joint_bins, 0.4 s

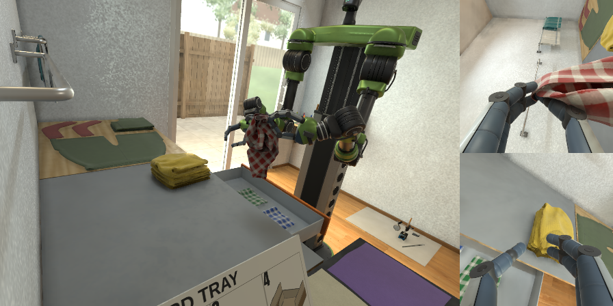R joints -6 -7 127 29 -88 52, 549 -130 1021, 82 -1 -57, 33 -82 48, 32, tips 0 -25 146, 12 24 147, -12 24 147. L joints 19 16 111 51 -91 -45, 657 205 1218, 69 -70 17, 12 -13 -98, 0, tips 0 7 146, 12 -7 147, -12 -5 147. Torso joints 678. Base. Camera 1237 725 1382, -59 -72 -36, -80 59 12

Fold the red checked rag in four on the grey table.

126 128 129 126 128 130 64 128 128 128 128 128 128 128 128 128 130 128 128 130 127 127 0 128 128 128 128 128 128 128 128 128 128 128 128 128
